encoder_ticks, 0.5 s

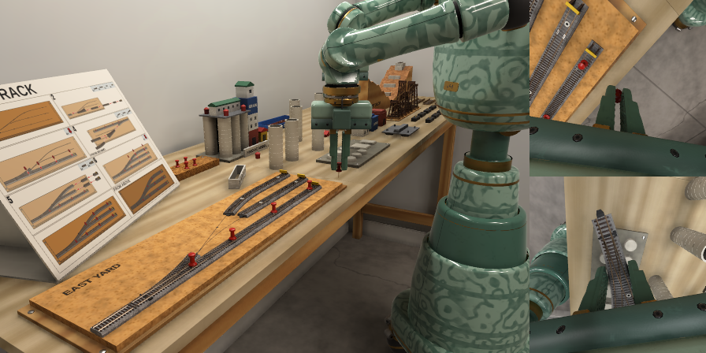R joints 75 7 -83 80 -145 110 -30, 458 10 127, 0 0 -100, 91 -41 0, 29. L joints 76 29 -90 55 -123 88 -109, 578 272 68, 0 0 -100, -94 34 0, 9. Torso joints 426. Base. Camera 903 1044 318, -21 -93 -31, -97 23 -3
2896,2132,1098,2956,399,3304,1706,29,2918,2383,1023,2670,644,3054,804,9,426,0,0,2048

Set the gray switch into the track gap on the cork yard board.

2896,2130,1098,2953,400,3304,1704,1,2917,2381,1023,2666,645,3054,801,0,426,37,45,2040
